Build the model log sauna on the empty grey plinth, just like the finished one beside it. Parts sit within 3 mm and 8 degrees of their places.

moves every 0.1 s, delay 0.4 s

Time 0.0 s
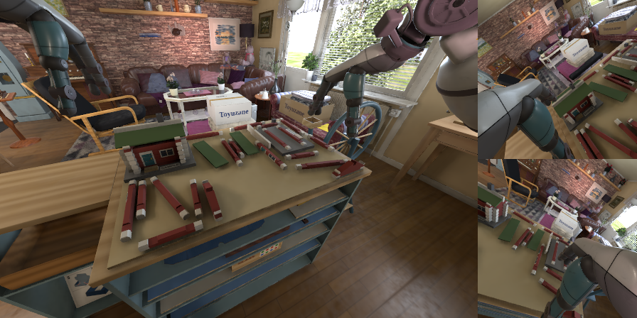C535 R559538353499600500476499597119t521486652i530630654m506630655e650553292 L421520338500600499524499403119t522514652i530370654m506370654e344513247 E485536

hold
R500498500 L500498500e500504503
R500492500e501491498 L500492499e502507509
R500485499e502483497 L500485499e504506512
R500478499e501478498 L500478499e505501513
R500473499501500500500e499476500 L501474500e507497514
R500470500e498475501 L501469500e508492513
R501474500e499477500 L500474500500500501500e506490510
R500479500e500479499 L500479500e505489506
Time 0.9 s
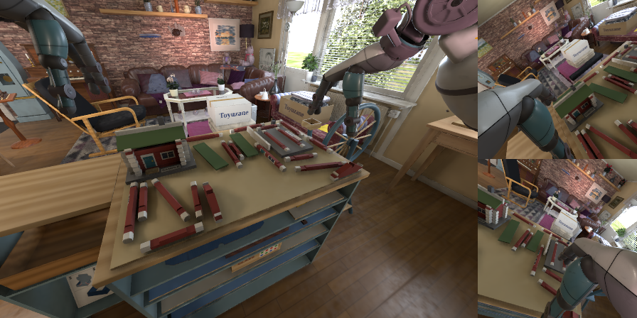C535 R559537354499600500476499597119t521486652i530630654m506630655e650553292 L420519339500600500524500403119t521514652i530370654m506370654e345518251 E485536

R500482500e500481498 L500482500e504490505
R500478500e499479499 L500479500e505489505
R500477500e500476498 L500477500e505486504
R500478500e501477497 L500478500500500500500e504486504
R500479500e501477497 L500479500e505487504
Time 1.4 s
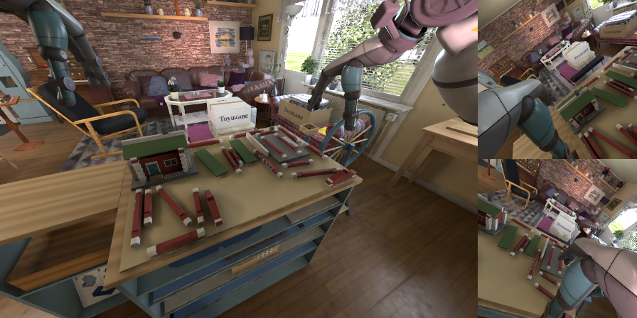C535 R558535357499600501476499597119t521486652i530630654m506630655e649551295 L420517341500600500524500403119t522514652i530370654m506370654e348525260 E485536

R500477500e500477498 L500477500e506487505
R500479500e500477497 L500479500e506488505
R500481501e501477495 L500481501e506489504
R500486501e503477492 L500486501e505491502
R499492501499500500500e503484494 L500493501e506500505
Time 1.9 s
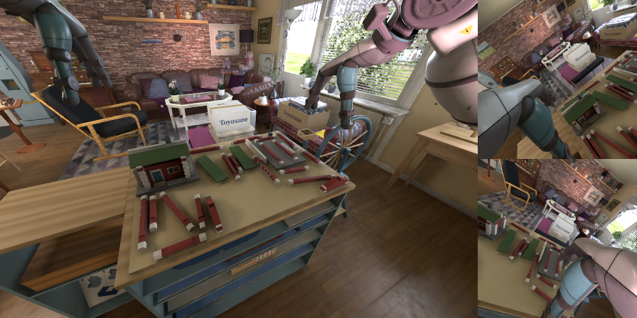C535 R558535360499600501476499597119t521486652i530630654m506630655e648551297 L419517344500600500524500403119t521514652i530370654m506370654e350531265 E485536

R499499500 L500501501499500500500e505507506
hold
R500500501
hold
hold
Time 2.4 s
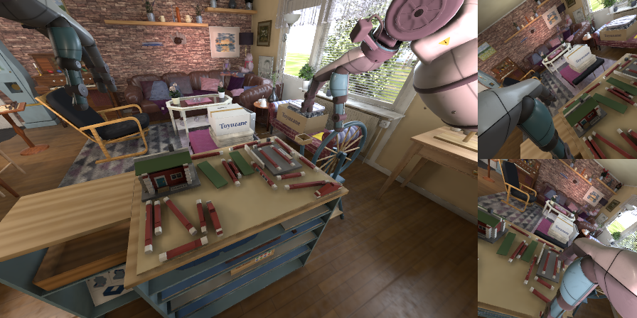C535 R557540363500600500476499597119t521486652i530630654m506630655e648553298 L418521348500600500524500403119t521514652i530370654m506370654e351538270 E485536

hold
B500497501
B501494502
B501490503
L502499501 B502486503
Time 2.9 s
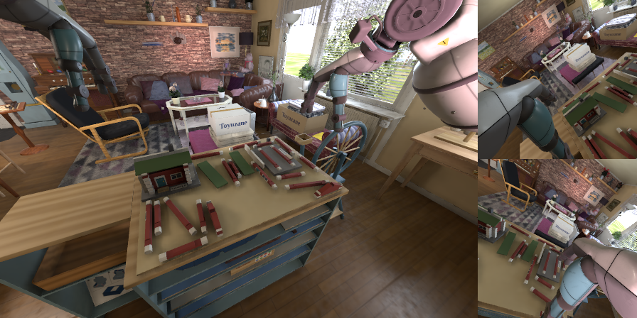C535 R557539363499600500476499597119t521486652i530630654m506630655e648552298 L418522348500600499524499403119t522514652i530370654m506370654e352539271 E485536

B502482504
B503479505
B503476506
B504473507
B504470508
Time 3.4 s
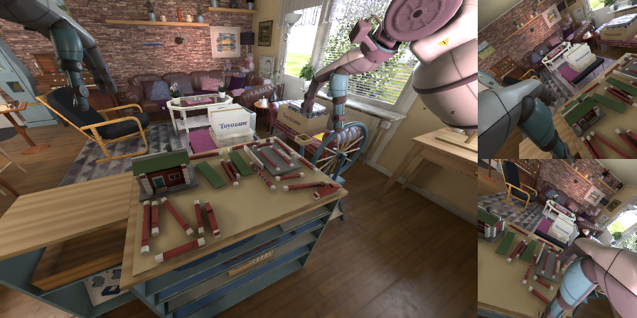C535 R557539363500600500476499597119t521486652i530630654m506630655e648552298 L418521348500600499524499403119t521514652i530370654m506370654e352539271 E485536

B504467509
B504465509
B505463509
B505462509
B506460510
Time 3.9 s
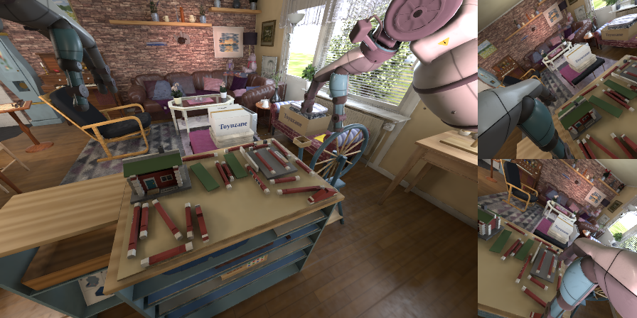C535 R557539363500600500476499597119t521486652i530630654m506630655e648552298 L418522348500600499524499403119t521514652i530370654m506370654e352539271 E485536

B506460511
B506459511
B505459511
B505459510
B505459510
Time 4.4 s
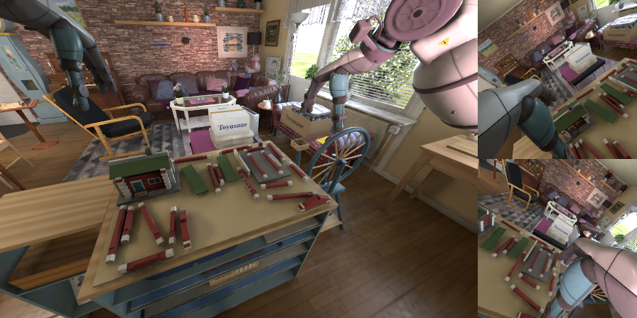C535 R557539363500600500476499597119t521486652i530630654m506630655e646552296 L418521348500600499524499403119t521514652i530370654m506370654e350539271 E485536

B505460510
B505461510
B505463510
B505465509
B505468508
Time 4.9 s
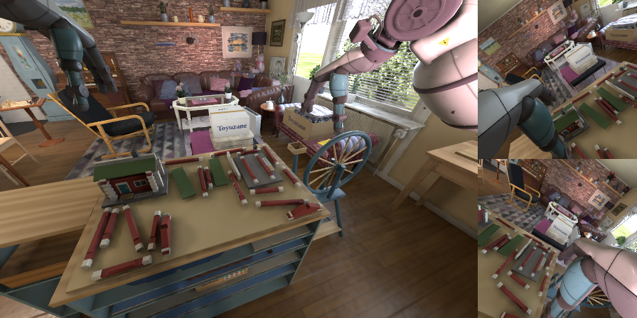C535 R557539363500600500476499597119t521486652i530630654m506630655e646552297 L418521348500600499524499403119t521514652i530370654m506370654e350539271 E485536

B504470508
B504472507
B503475507
B503479505
B502482505
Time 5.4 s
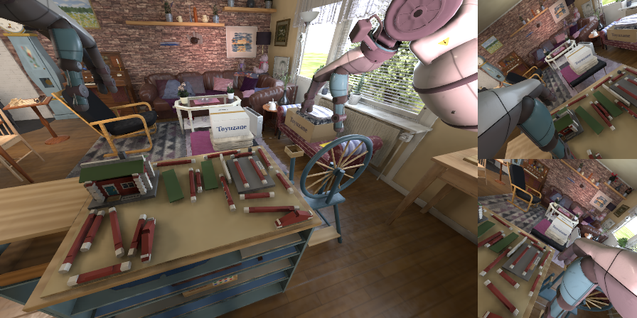C535 R557539363499600500476499597119t521486652i530630654m506630655e646552297 L418521348500600499524499403119t522514652i530370654m506370654e350539270 E485536

B502486503
B501489503
B501493502
hold
hold
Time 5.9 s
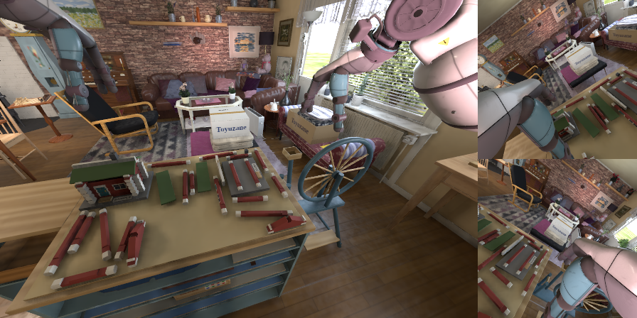C535 R557539363499600500476499597119t521486652i530630654m506630655e648552298 L418521348500600499524499403119t521514652i530370654m506370654e352539271 E485536

hold
hold
hold
hold
E501501
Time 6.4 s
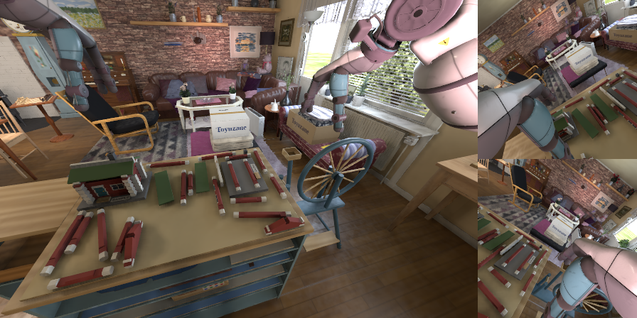C535 R557539363499600500476499597119t521486652i530630654m506630655e648552298 L418521348500600499524499403119t522514652i530370654m506370654e352539271 E485536

E512509
E528521
E538529
E532524
hold
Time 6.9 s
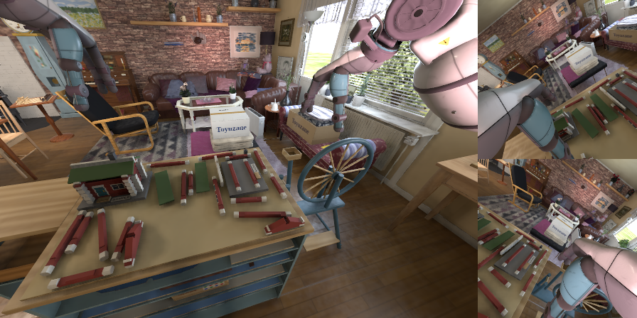C535 R557539363499600500477499597119t521486652i530630654m506630655e648552297 L418521348500600499524499403119t522514652i530370654m506370654e352539271 E486536

hold
hold
hold
hold
hold
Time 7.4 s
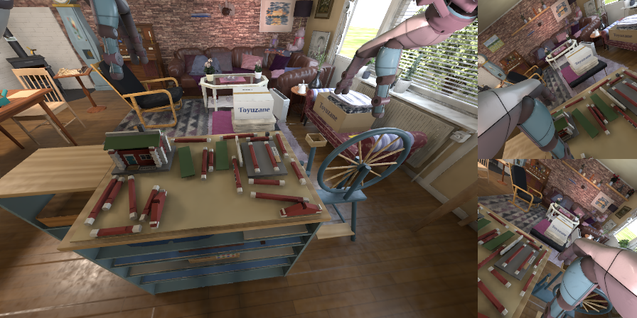C542 R576537354500600501491499600119t521486652i530630654m506630655e656550277 L436519359500600499510499400119t522514652i530370654m506370654e359536292 E494542

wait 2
R499501499499500501500
R497502498498501503500
R495503498497501504500
R494504497497502505500
R493505496495502507500
R491506494494503508500e502499496
R489507493493503509500
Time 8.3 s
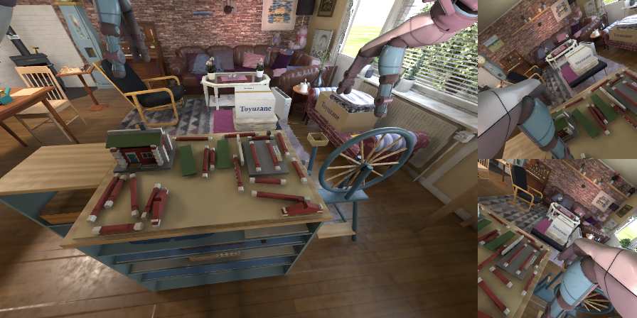C542 R575537354498600499491501600119t521486652i530630654m506630655e656550276 L437519359500600499509499400119t521514652i530370654m506370654e360536293 E494542

R488507492492504511500
R487508491490505512500
R486506490488506513500e502503497
R485506489487506514500e503501495
R484505487485507515500e503501494
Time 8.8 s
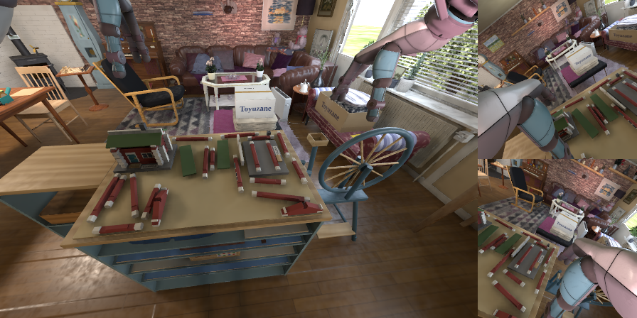C542 R570540351485599491495508600119t521486652i530630654m506630655e657551275 L437519360500600499509499400119t522514652i530370654m506370654e360536293 E494542

R483503486484508516500
R483501485482509516500
R483500485480510517500
R483498485478511517500
R484496485475511517500
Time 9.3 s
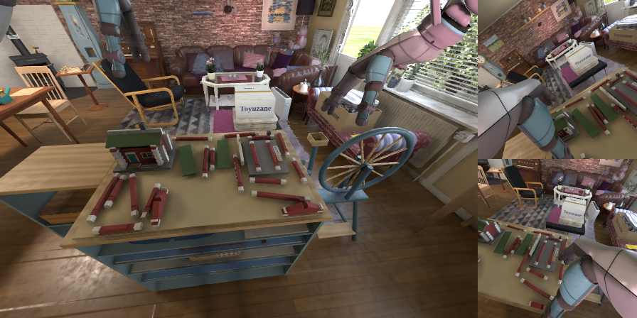C542 R562543345461588474501529596119t521486652i530630654m506630655e658552273 L437519359500600499509499400119t522514652i530370654m506370654e360536293 E494542

R485492485473512517500e504501492
R486490485471513516500
R488487487469513516500
R489485488467513516500
R491483491465513515500
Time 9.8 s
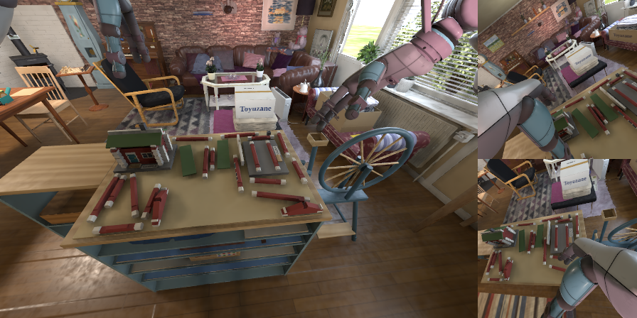C542 R551541336429555455502565576119t521486652i530630654m506630655e659555270 L437519360500600499509499400119t522514652i530370654m506370654e360536293 E494542

R494480493463512513500
R496478495460511513500
R496478500458512513500e502505493
R487485511462513514500e500507497
R477496524473515514500e498510501
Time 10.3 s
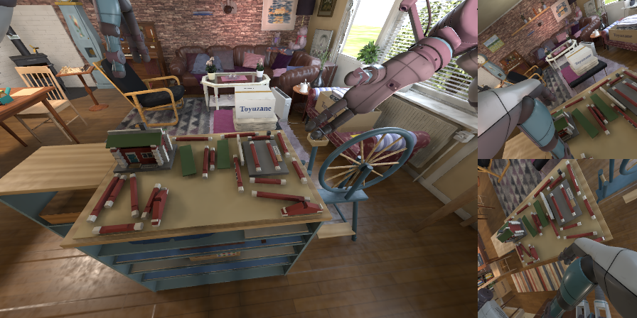C542 R544532330411510456494594534119t521486652i530630654m506630654e661555266 L437519360500600499509499400119t522514652i530370654m506370654e360536293 E494542

R470505531483516513500e497511503
R469510533488517511500e496509505
R471511533489518510500e496508505
R474513533489519510500e497510503
R478514532488519511500e497510502
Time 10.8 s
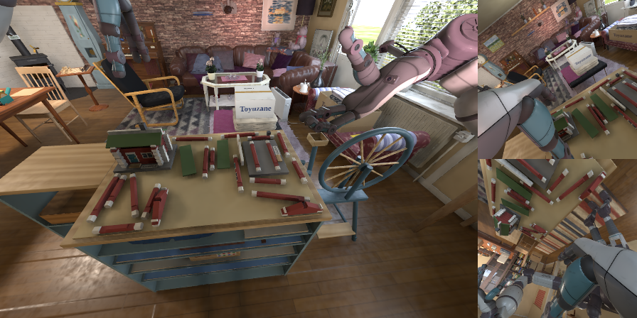C542 R537522336407464489467591474119t521486652i530630654m506630654e660559265 L437519359500600499509499400119t522514652i530370654m506370654e359536293 E494542

R481515531487519511500e497509502
R485515530486519511500e497508502
R488514529486518511500e498507502
R492516528485518512500e497507503
R497514527484518513500
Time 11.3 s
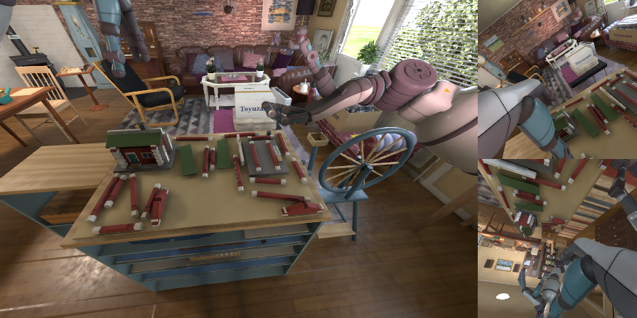C542 R525526353417449522445578470119t521486652i530630654m506630654e659563267 L437519359500600499509499400119t522514652i530370654m506370654e360536293 E494542

R507503527478518517500
R516486525472515521500
R519480521468511524500
R515486518464509524500
R511497515461508525500e503480504
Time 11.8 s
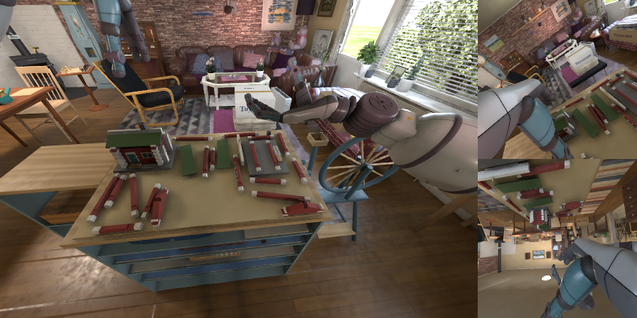C542 R522534372445444562418552474119t521486652i530630654m506630654e656568269 L437519359500600499509499400119t522514652i530370654m506370654e360536293 E494542

R508505512461508524500e502483504
R508513508461508523500
R512510505463510521500
R521501502468513518500
R533485501476516514500e507474492
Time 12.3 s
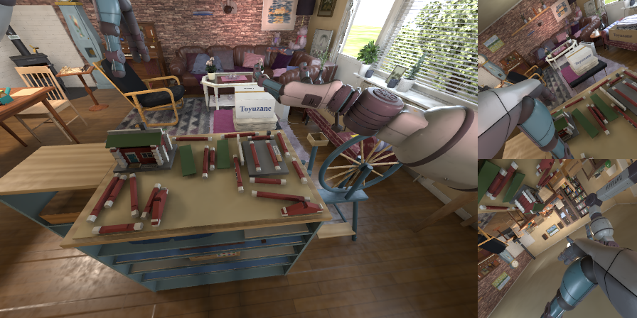C542 R531530383478479595403495476119t521486652i530630654m506630654e658560270 L437519359500600499509499400119t522514652i530370654m506370654e360536293 E494542

R540475497482517510500e509472487
R543472494485518509500e510473484
R542476489486517508500
R540478486487517508500
R537485483486516508500
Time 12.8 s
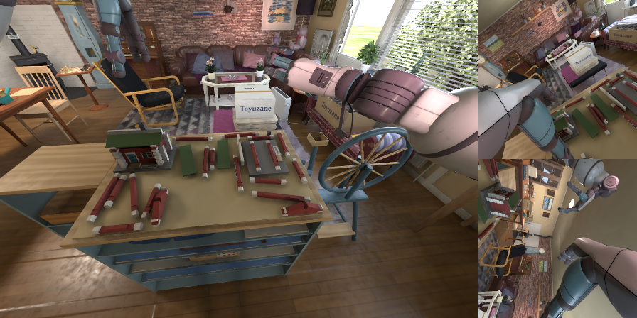C542 R540533385496525597409459507119t521486652i530630654m506630654e659553269 L437519359500600499509499400119t522514652i530370654m506370654e360536293 E494542

R530496484483515510500e505485489
R519514488479513512500e502490497
R507529493476510513500e498494506
R499538496475508513500
R495538495476507512500
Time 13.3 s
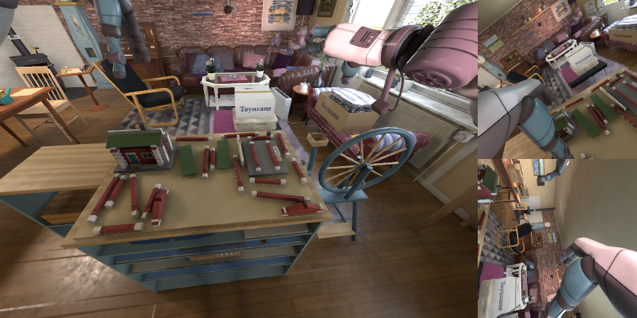C542 R562523379517550585424452544119t521486652i530630654m506630654e664542261 L437520360500600499509499400119t522514652i530370654m506370654e359537293 E494542

R494536492477506511500e495500512
R494530490479506509500e496497510
R495526488480506508500e496496509
R494523488482506507500
R495522489483505506500
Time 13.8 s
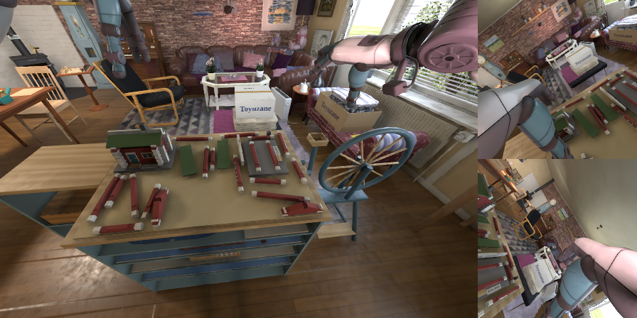C542 R566538373515582555445461573119t521486652i530630654m506630654e663540262 L437519360500600499509499400119t522514652i530370654m506370654e360536293 E494542

R495517490485505505500
R496514490487504503500e497497507
R496512490489504503500e498496505
R497509491491503502500e498496504
R497508493492502502500
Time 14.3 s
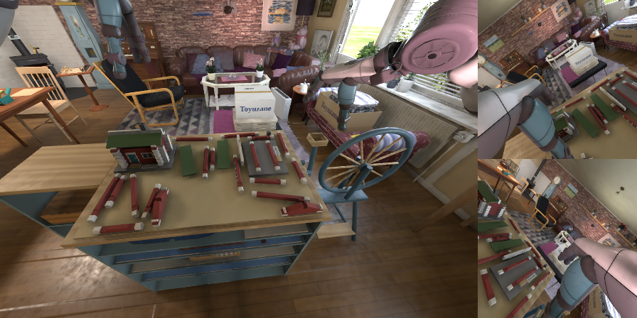C542 R563554365505598521458483589119t521486652i530630654m506630654e661539268 L437520360500600499509499400119t522514652i530370654m506370654e360537293 E494542

R498505495494502501500
R499505496495502501500
hold
hold
hold
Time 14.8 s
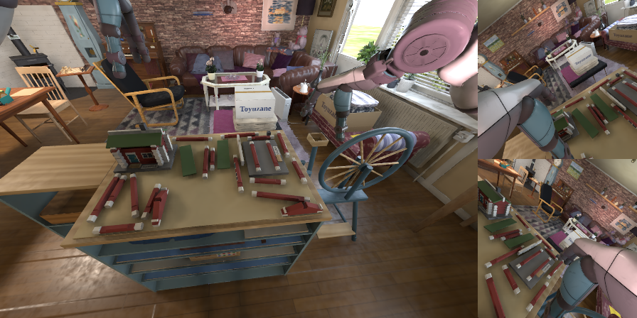C542 R561559360501600503464497593119t521486652i530630654m506630654e660538270 L437519360500600499509499400119t522514652i530370654m506370654e359537293 E494542

R496496501500499500500t500503501i500497501m500496500
R491493502500497500500t500506501i500493501m500493500
R480492505500493500500t500509501i500491501m500491500
R470496509500489500500t500510500i500491500m500490500
R460501513500485500500t500510500i500491500m500489500
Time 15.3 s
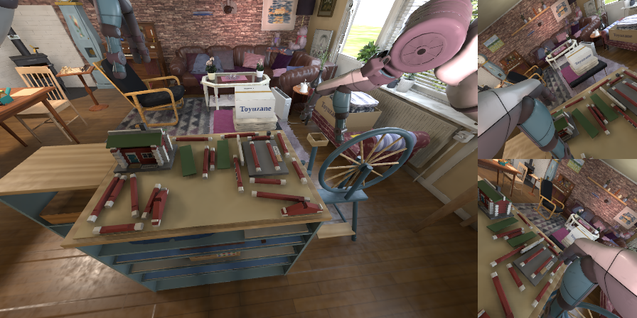C542 R560560359500600500465500594119t521486652i530630654m506630654e660538270 L437520360500600499509499400119t522514652i530370654m506370654e359537293 E494542

R453505515500483500500t500511500i500490500m500489500e476503539
R449509515500481500500t500511500i500490500m500489500e473504540
R448511515500480500500t500511500i500490500m500490500e469506541
R449513515500481501500t500511500i500490500m500490500e467509539
R449516515500481501500t500511500i500489500m500489500e468511536
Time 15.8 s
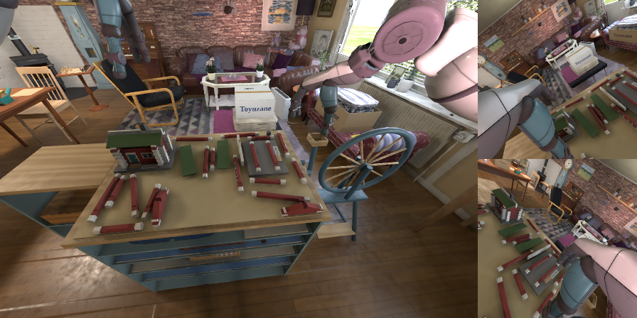C542 R549558362500600500452500588096t522500653i530616655m506616654e654539282 L437520360500600499509499400119t522514652i530370654m506370654e359537293 E494542

R450517514500481501500t500510500i500489500m500489500
R450520514500481500500t500509500i500489500m500489500
R451521515501482500500t500509500i500489500m500489500
R452522514501482501500t500509500i500494500m500495500e463513528
R453524514500483501500t500503500i500495500m500495500
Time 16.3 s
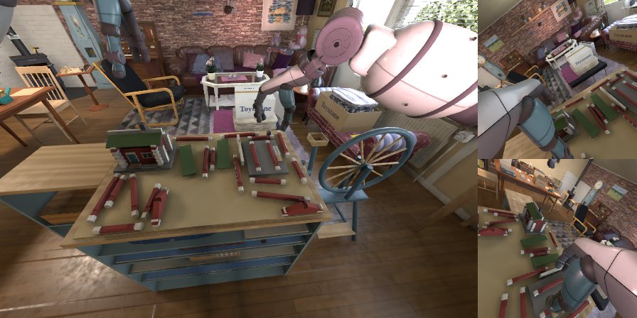C542 R520564371500600499423501564058t522518653i530597655m506597655e635543306 L437519359500600499509499400119t522514652i530370654m506370654e360536293 E494542

R454525513500483501500t500503500
R455529513501483500500t500500499m500499500
R456531513501483500500t500506499i500495499m500498499
R457533513501484500500t500502500i500500499m500499500e458516518
R460535512500485501500i500499499m500499500e459516515
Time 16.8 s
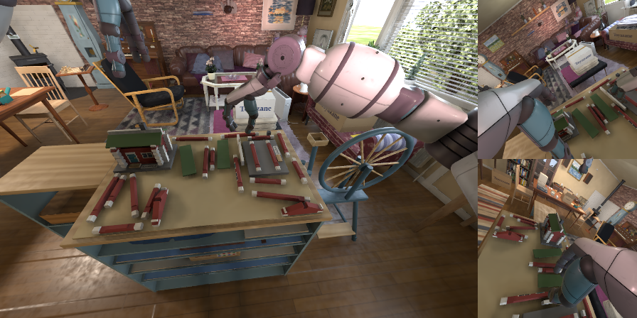C542 R495575379501600499407501536035t522529653i530585655m506585655e614550321 L437519359500600499509499400119t522514652i530370654m506370654e360536293 E494542

R463538511500487501500t500504499i500497499m500498499e460518512
R466541510500488501500t500500501i500501500m500501500e462521509
R471544508501489500500t500499501i500502501e466521506
R477547506501491500500i500503501m500501501e472522503
R485542505501494500500
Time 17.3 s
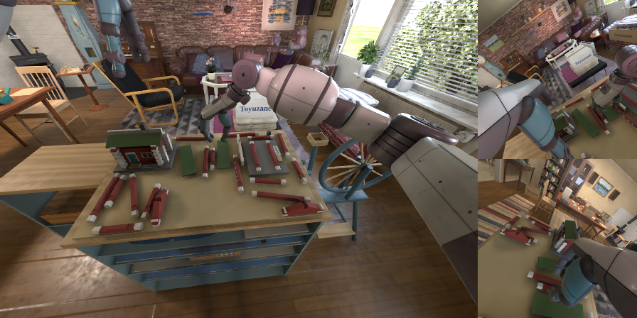C542 R475590385501600499400501510029t522533653i530582654m506583654e596557329 L437519359500600499509499400119t522514652i530370654m506370654e360536293 E494542

R492536503
R496525501501499500500
R499517500
R500508500
R500503500
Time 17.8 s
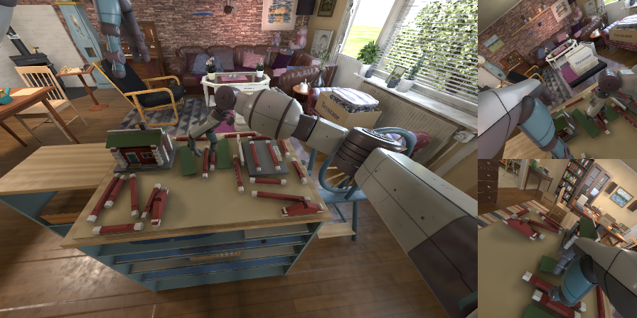C542 R462614389501600499400501491030t522532654i530583655m506583655e578570332 L437519359500600499509499400119t522514652i530370654m506370654e360536293 E494542

hold
hold
R501502501
R502504502
R502507502
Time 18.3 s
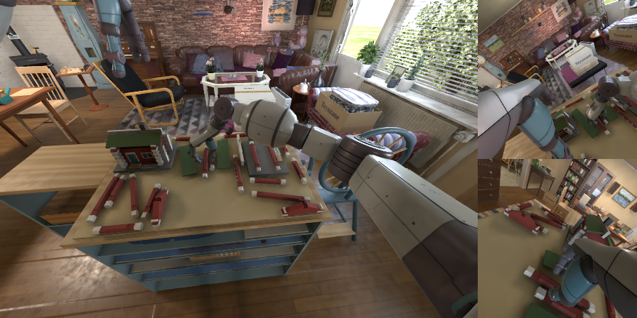C542 R461621389501600500400501491030t522532654i530583655m506583655e578572332 L437519359500600499509499400119t522514652i530370654m506370654e360536293 E494542

R502508502
R501508501
R500506500
R499503500
R500502500
R500501499
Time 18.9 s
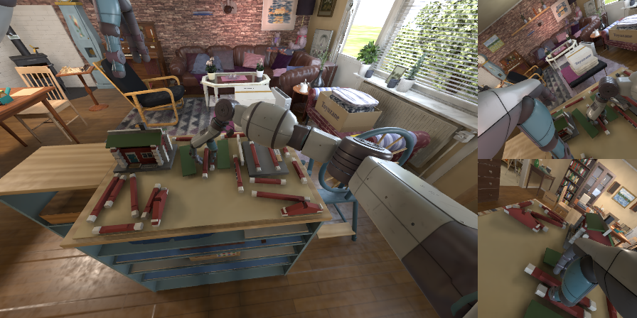C542 R461623390501600500400501491030t522532654i530583655m506583655e578574331 L437519359500600499509499400119t522514652i530370654m506370654e360536293 E494542

R500501497
R500501495500500501500
R501501494t500500499e506499499
R502501493
R501501492
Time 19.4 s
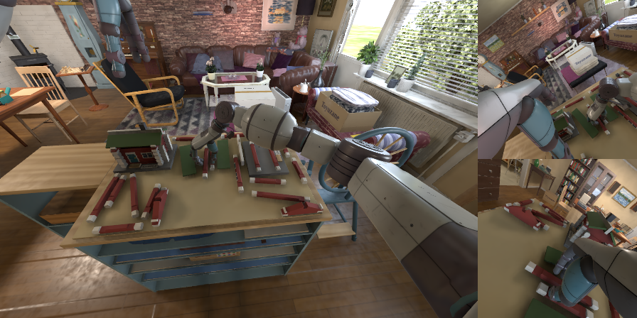C542 R461625390501600500400501491030t521532654i530583655m506583655e578575331 L437519359500600499509499400119t522514652i530370654m506370654e360536293 E494542

R501501490
R501500489
R501500488
R501501487t501500501
R502501486
